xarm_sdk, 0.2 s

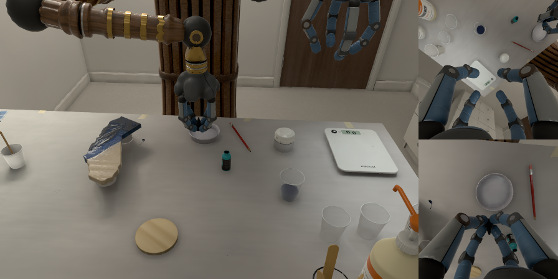R 501 58 84, 1 0 -100, 66 75 1, 16, tips 0 -16 179, 18 0 179, 0 19 179, -17 0 178. L 570 395 365, 0 0 -100, 0 -100 0, 64, tips 0 42 179, 41 0 179, 0 -42 179, -41 0 179. Camera 1343 152 637, -81 -6 -58, -7 100 0
right.set_servo_cartesian([500.6, 57.9, 83.7, 179.7, 0.1, 138.7])
right.set_gripper_position(68)
right.move_thumb(0.0, -15.8, 178.6)
right.move_index(18.3, -0.1, 178.7)
right.move_middle(0.1, 19.4, 178.8)
right.move_ring(-17.2, -0.2, 178.3)
left.set_servo_cartesian([569.7, 395.4, 364.6, -180.0, 0.2, -0.1])
left.set_gripper_position(277)
left.move_thumb(0.0, 41.7, 179.0)
left.move_index(41.2, 0.0, 178.6)
left.move_middle(0.0, -41.7, 178.6)
left.move_ring(-41.5, 0.0, 178.7)

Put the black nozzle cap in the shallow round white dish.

right.set_servo_cartesian([459.1, 66.9, 73.3, 180.3, -0.1, 143.9])
right.set_gripper_position(4)
right.move_thumb(0.0, -6.5, 173.4)
right.move_index(4.3, 0.9, 170.7)
right.move_middle(0.0, 5.2, 171.2)
right.move_ring(-5.2, 0.9, 171.3)
left.set_servo_cartesian([569.5, 395.4, 364.7, -180.0, 0.1, -0.1])
left.set_gripper_position(278)
left.move_thumb(0.0, 41.4, 179.3)
left.move_index(41.6, 0.0, 178.7)
left.move_middle(0.0, -42.1, 178.7)
left.move_ring(-41.4, 0.0, 178.7)
